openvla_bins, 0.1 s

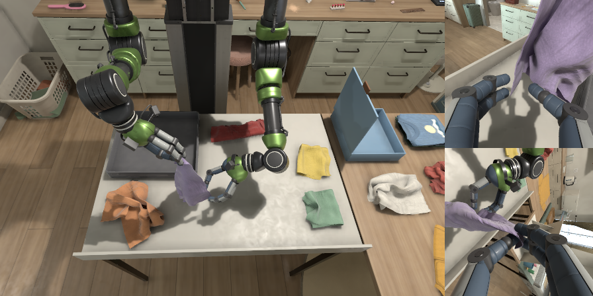R -113 26 650, 77 54 35, 56 -30 -77, 0, tips 0 -4 146, 12 2 146, -12 4 148. L -41 145 816, -73 68 5, -60 -67 43, 27, tips 0 23 145, 12 -21 147, -12 -21 147. Base. Camera 868, 3 -55 -83

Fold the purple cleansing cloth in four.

128 128 128 128 128 128 0 128 128 128 128 128 128 128 128 128 128 128 128 128 128 128 36 128 126 128 128 130 128 128 130 128 128 128 128
